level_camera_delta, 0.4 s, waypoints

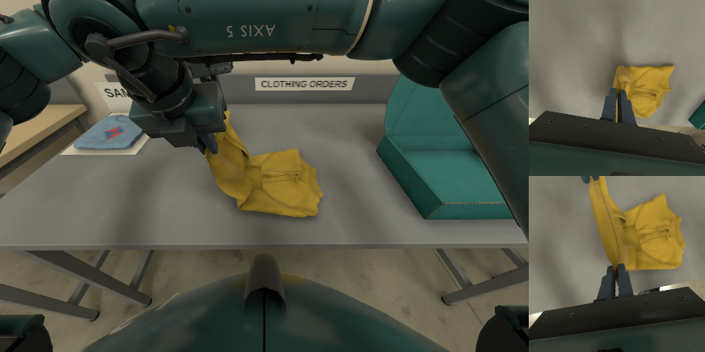R -103 202 277, 9 91 41, 99 -10 1, 7. L -115 200 445, 14 99 -3, 99 -14 0, 5. Base. Head 0 45. Camera 381, 0 71 71, 100 0 0

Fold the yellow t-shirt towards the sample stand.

R500500500500500500498 L500500500500500500497 B500565499
